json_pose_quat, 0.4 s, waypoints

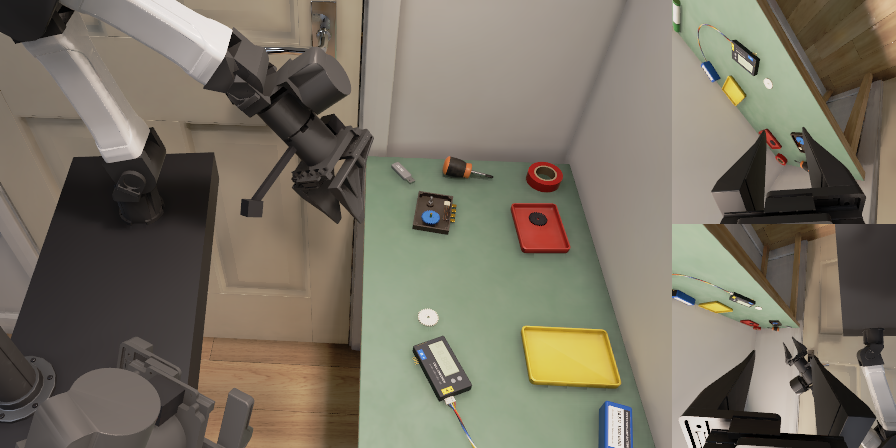R 222 -113 993, 44 73 -52, -86 52 0, 75. L 378 213 921, 61 -17 -77, -60 54 -59, 48. Camera 326 -362 1556, 4 66 -75, 100 -6 1
{"right": {"position": [0.222, -0.113, 0.993], "rotation": [0.426, -0.428, 0.760, 0.241], "gripper": 0.075}, "left": {"position": [0.378, 0.213, 0.921], "rotation": [0.252, -0.422, 0.841, -0.225], "gripper": 0.048}}

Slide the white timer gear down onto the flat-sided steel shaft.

{"left": {"position": [0.417, 0.184, 0.899], "rotation": [0.290, -0.202, 0.914, -0.201]}}
